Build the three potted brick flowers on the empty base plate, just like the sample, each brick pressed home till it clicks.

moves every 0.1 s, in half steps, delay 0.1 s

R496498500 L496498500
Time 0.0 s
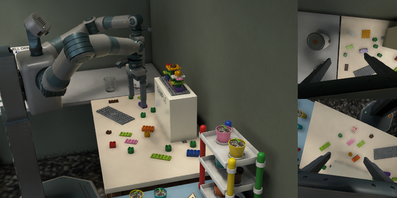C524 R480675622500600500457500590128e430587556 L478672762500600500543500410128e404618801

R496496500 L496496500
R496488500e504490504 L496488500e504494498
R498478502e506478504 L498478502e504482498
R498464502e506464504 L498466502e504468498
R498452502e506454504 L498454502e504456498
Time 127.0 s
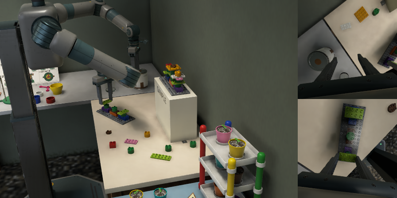C524 R427717716500600500427500432063e468650642 L472691774500600500477500403080e412592825

R500516498
hold
hold
hold
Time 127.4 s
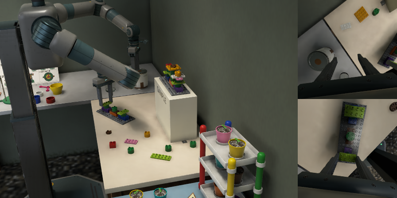C524 R427720716500600500427500432063e468651642 L472691774500600500477500403080e412592825

hold
R500502498
R499502496
hold
R500506498
R500514498
R500520498
R500522498
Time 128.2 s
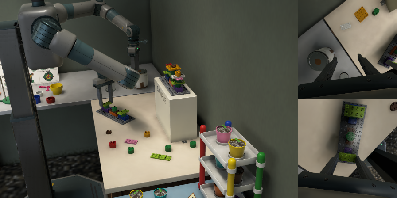C524 R427720716500600500427500432063e468651642 L472691774500600500477500403080e412592825

hold
R500510498
R500502498
hold
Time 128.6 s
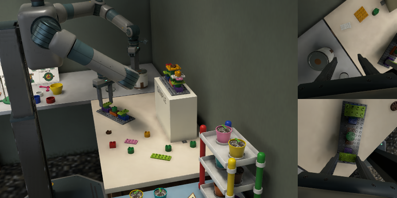C524 R427721716500600500427500432063e467651642 L472691774500600500477500403080e412592825

hold
R500500498
hold
hold
R500500498500500500517
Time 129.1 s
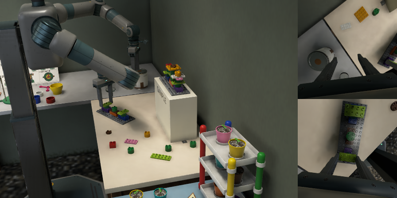C524 R427721716500600500427500432063e467651642 L472691774500600500477500403080e412592825

hold
R500498498
R498494498
R498484498
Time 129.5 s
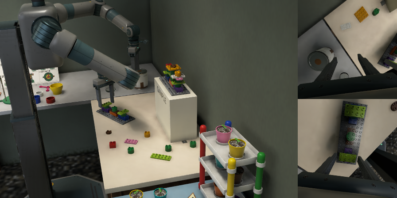C524 R427721716500600500427500432080e468651642 L472691774500600500477500403080e412592825

R500472498
R516458497
R536448498500500498500
R571456497497498496500
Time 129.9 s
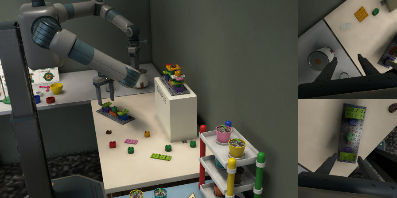C524 R428717716500600500427500432080e468650642 L472691774500600500477500403080e412592825

R599470496495496495468
R623486496495496495500
R635496496493496493500
R641502495493496493500
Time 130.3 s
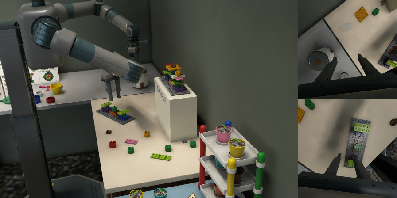C524 R444712716502600497428500431048e474643640 L472691774500600500477500403080e412592825

R644504496492496491500
R644506496492496491500e522456496
R644508496494496491500e519460503
R643510494494496491500
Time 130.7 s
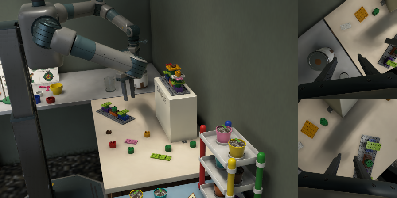C524 R466713716506600493430499429048e478636638 L472691774500600500477500403080e412592825

R641510495494496491500
R641512495494496489500
R642514497494496489500
R635520496494496491500
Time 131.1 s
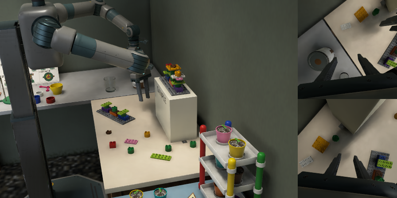C524 R489716715510599489431499427048e480631639 L472691774500600500477500403080e412592825

R624526498494496491500
R593530497
R560530497497498494500
R530522497
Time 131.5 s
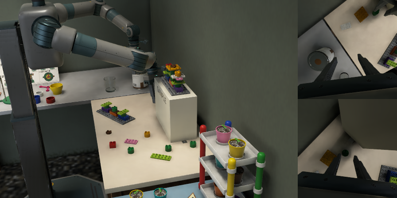C524 R507720715514598486432499426048e479630644 L472691774500600500477500403080e412592825

R512512498
hold
hold
hold
